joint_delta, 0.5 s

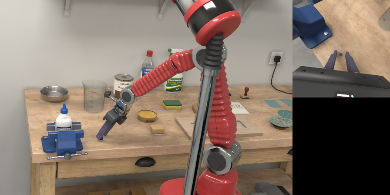R joints -43 12 123 0 17 0, 436 386 27, 35 33 -88, 69 -73 1, 36. Camera -1316 816 999, 87 -31 -39, -29 -95 11

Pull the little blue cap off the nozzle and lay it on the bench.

R500390495502614498500
